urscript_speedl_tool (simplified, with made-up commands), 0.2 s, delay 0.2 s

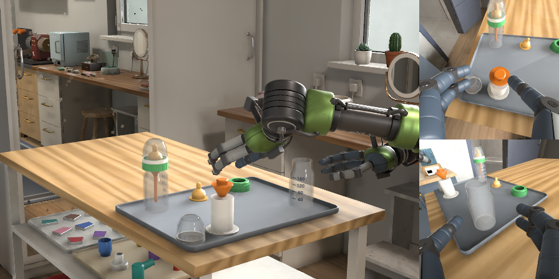R 287 414 1483, -97 24 -3, -2 2 100, 80, tips 0 -49 146, 12 48 147, -12 48 147. L 38 336 1259, -62 60 51, 71 14 69, 55, tips 0 37 145, 12 -35 146, -12 -35 146. Base. Camera 497, 0 22 98, 100 0 0

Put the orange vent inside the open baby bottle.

right: speedl(in_tool([0.002, -0.005, 0.000, -0.02, 0.02, 0.01]), a=5)
right: rq_move(94)
right: set_thumb([0.000, 0.000, 0.000])
right: set_index([0.000, 0.000, 0.000])
right: set_middle([0.000, 0.000, 0.000])
left: speedl(in_tool([-0.002, 0.004, 0.001, 0.00, 0.00, 0.00]), a=5)
left: rq_move(143)
left: set_thumb([0.000, 0.000, 0.000])
left: set_index([0.000, 0.000, 0.000])
left: set_middle([0.000, 0.000, 0.000])
set_base([0.000, 0.000, 0.00])
